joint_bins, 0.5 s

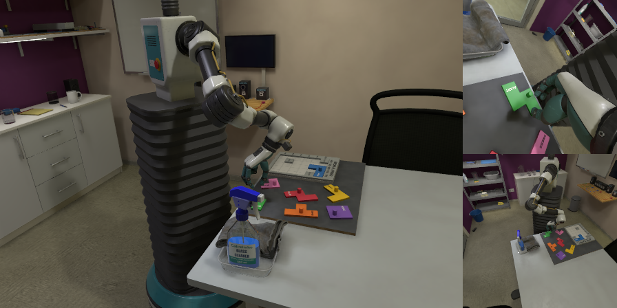R joints -40 54 120 68 -97 -135, 83 -379 76, 1 0 -100, -93 37 -1, 25, tips 15 27 124, 24 66 125, 6 67 125, -10 40 66, -21 39 60. Torso joints 444. Base. Camera -603 -1260 664, 51 77 -38, 82 -57 -5

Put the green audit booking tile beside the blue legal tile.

119 108 127 98 120 102 67 128 128 128 128 128 128 128 128 128 128 128 128 128 128 128 128 128 128 128
